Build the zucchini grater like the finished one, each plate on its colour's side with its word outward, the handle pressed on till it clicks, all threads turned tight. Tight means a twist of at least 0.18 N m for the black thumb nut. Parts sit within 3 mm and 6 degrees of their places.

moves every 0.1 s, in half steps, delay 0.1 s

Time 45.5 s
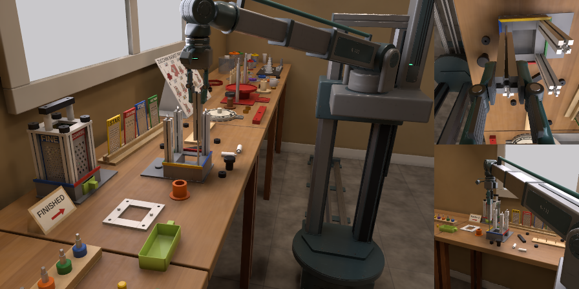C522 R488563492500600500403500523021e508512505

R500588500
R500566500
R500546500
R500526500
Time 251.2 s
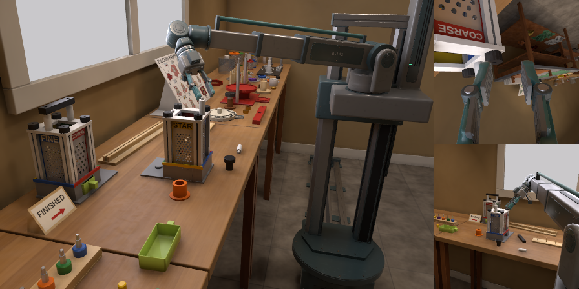C522 R493567527539575447588485544034e495527563

R601616565590528520500
R597626549588530524500
R586630540584534529500
R571630532578538531500
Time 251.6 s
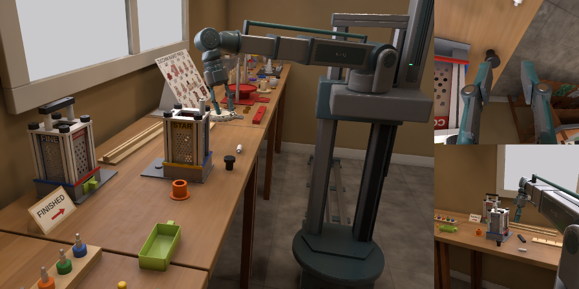C522 R510585539524596488596478519034e519533554

R554618526567538531500
R537602520554532529500
R523578516539524521500
R514560515522514512500
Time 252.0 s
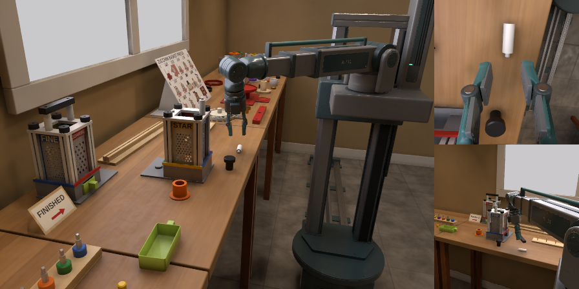C522 R520605544509596525599493491034e537550542

R507540510
R504522507
hold
hold
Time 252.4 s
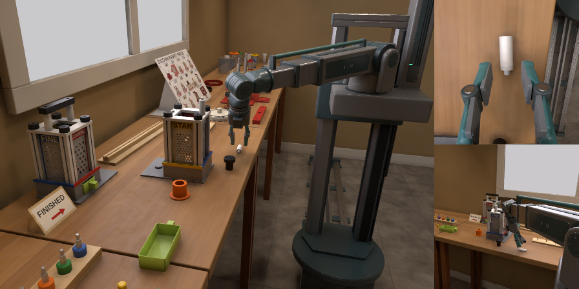C522 R522614546505594534599500485034e541558539

hold
R500518506
R501534510500502500500
R502544514
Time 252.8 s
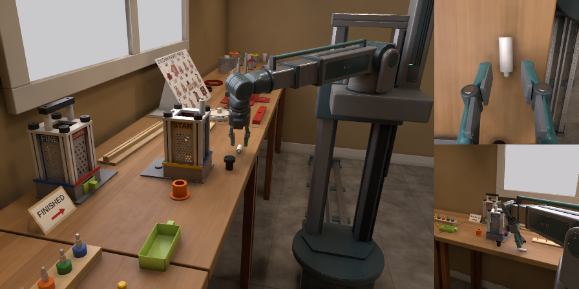C522 R522615547505594534599500485034e541559540

R502538514
R501526510
hold
hold
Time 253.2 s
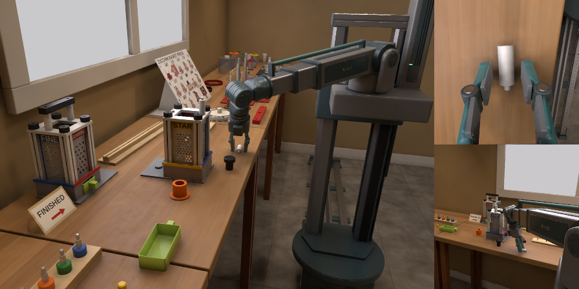C522 R522621549506594534599500484034e541564542

R500500500500500500475
hold
hold
hold
hold
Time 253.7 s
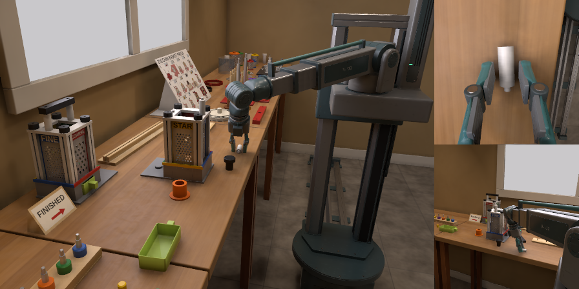C522 R522622549506594534599500484023e541565542

hold
hold
hold
hold
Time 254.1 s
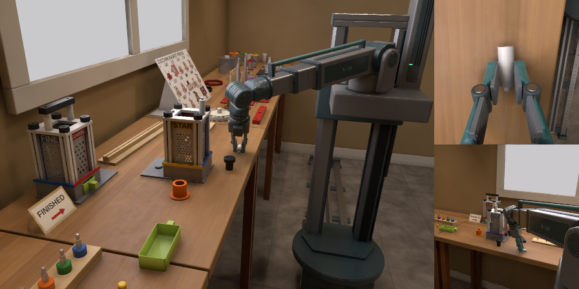C522 R522621549506594534599500484017e541565542

hold
R499482499499500501500
R497462497494500503500
R488436492483500508500
R475420488467498514500
R458398479450500522500
